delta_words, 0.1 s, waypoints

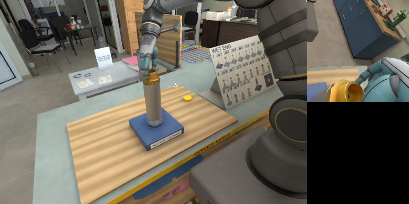R -26 219 506, 0 100 0, -39 0 -92, 29, tips 13 10 104, 13 68 105, 6 37 62. Base. Camera 1273, -4 56 83, 100 7 0

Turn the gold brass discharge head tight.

R up 1 near 1 tipaway 0 close 3t500503500i500497500m500500500 B500500500
